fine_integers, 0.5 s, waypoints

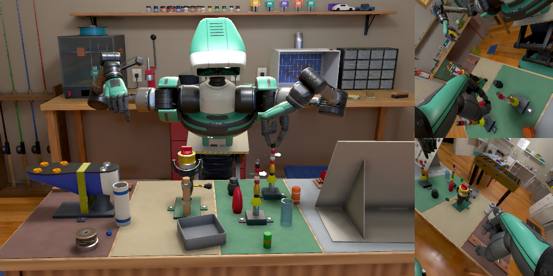R 395 -313 243, -5 16 -99, 96 26 0, 16, tips 15 25 125, 15 69 126, 6 44 74, -10 40 66, -21 39 59. L 548 177 197, 12 -5 -99, 35 94 -1, 3, tips 15 -33 124, 16 -56 125, 7 -45 64, -10 -41 58, -21 -41 52. Base. Camera 1652 20 545, -96 -4 -29, -4 100 -1
39512,-31260,24277,-18239,-23881,-1454,1593,1545,2529,12464,1534,6886,12601,634,4358,7397,-959,4047,6582,-2137,3925,5936,54794,17714,19728,5322,29636,-436,275,1530,-3273,12423,1622,-5644,12524,678,-4452,6404,-1030,-4147,5798,-2150,-4118,5236,0,0,0

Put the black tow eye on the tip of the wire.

39525,-31261,24269,-18240,-23880,-1454,1557,1546,2469,12464,1524,6861,12596,614,4302,7324,-961,4052,6589,-2119,3920,5938,53892,17361,20157,6498,29487,-548,0,1600,-3952,12250,1714,-5041,12317,676,-4448,6387,-1048,-4165,5789,-2072,-4035,5283,-3,-5,1
